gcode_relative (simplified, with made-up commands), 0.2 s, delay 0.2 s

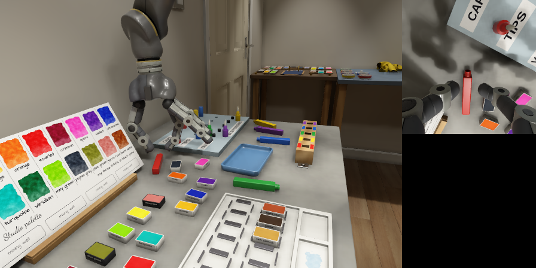R 621 -240 49, -4 5 -100, -100 -8 3, 27, tips 0 -26 176, 30 124 157, 0 24 178, -30 124 157. Base. Camera 465 394 302, 7 -94 -34, -100 -6 -4

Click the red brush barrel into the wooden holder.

G91 G1 X-0.1 Y0.2 Z-5.7 A0.0 B0.0 C0.0 S16.3
M100 (thumb) 0.0 1.5 -0.6
M100 (middle) 0.0 -2.1 -0.7
